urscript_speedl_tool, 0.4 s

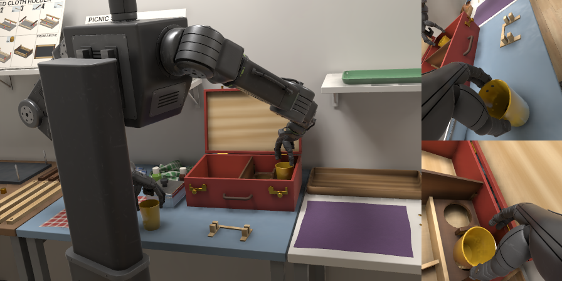R 211 560 1528, 0 100 0, -40 0 92, 69, tips 13 0 104, 20 79 105, 5 84 105, -8 34 55, -18 33 50. L -241 595 1310, 0 100 0, -98 0 -18, 56, tips 13 -7 104, 20 -76 105, 5 -75 105, -9 -36 47, -18 -35 42. Base. Camera 1468, -2 29 96, 100 8 0

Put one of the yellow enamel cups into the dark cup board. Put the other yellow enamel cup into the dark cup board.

speedl(in_tool([0.001, 0.000, -0.039, 0.00, 0.00, 0.00]), a=5) # right
rq_move(44) # right
set_thumb([0.000, 0.000, 0.000]) # right
set_index([0.000, 0.000, 0.000]) # right
set_middle([0.001, -0.011, 0.002]) # right
set_ring([0.000, 0.000, 0.000]) # right
set_little([0.000, 0.000, 0.000]) # right
speedl(in_tool([0.000, 0.000, 0.000, 0.00, 0.00, 0.00]), a=5) # left
rq_move(126) # left
set_thumb([0.000, 0.000, 0.000]) # left
set_index([0.000, 0.000, 0.000]) # left
set_middle([0.000, 0.000, 0.000]) # left
set_ring([0.000, 0.000, 0.000]) # left
set_little([0.000, 0.000, 0.000]) # left
set_base([0.000, 0.000, 0.000])
